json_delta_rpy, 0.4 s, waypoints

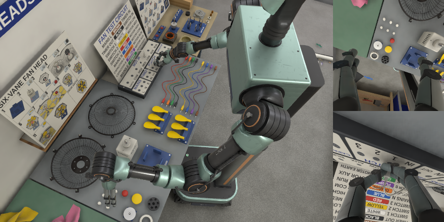R 420 -504 859, 65 -20 -73, 2 97 -25, 0, tips 0 -11 143, 12 -7 141, -12 9 146. L 529 341 1080, 0 0 -100, 0 -100 0, 126, tips 0 75 145, 12 -74 147, -12 -74 147. Base. Camera 355 581 2070, -1 -51 -86, -100 -5 5

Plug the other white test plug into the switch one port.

{"right": {"position": {"x": -2.5, "y": -1.2, "z": -12.7}, "rotation": {"roll": 1.0, "pitch": 0.8, "yaw": -0.2}, "thumb": {"thumb_x": 0.0, "thumb_y": 22.5, "thumb_z": -11.4}, "index": {"index_x": 0.0, "index_y": -11.1, "index_z": -7.2}, "middle": {"middle_x": 0.0, "middle_y": -31.5, "middle_z": -20.5}}, "left": {"position": {"x": 0.7, "y": -0.5, "z": -0.2}, "rotation": {"roll": 0.0, "pitch": 0.1, "yaw": 0.0}}, "base": {"forward": 0.2, "left": 0.4, "turn_left": 0.0}}
